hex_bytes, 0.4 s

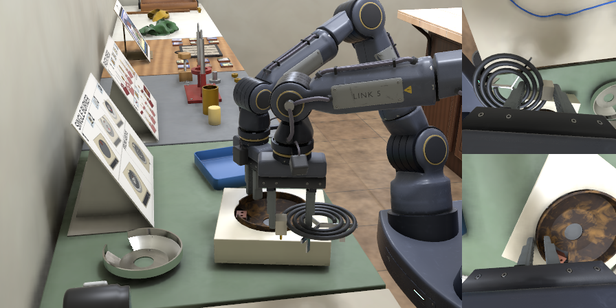R 42 570 1144, 0 100 0, 49 0 -87, 18. L 94 489 867, 0 100 0, -100 0 7, 51. Base. Camera 653, -1 39 92, 100 2 0

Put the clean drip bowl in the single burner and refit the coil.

8057F982A7FE8077E5FF3800800800800800800A03800800800
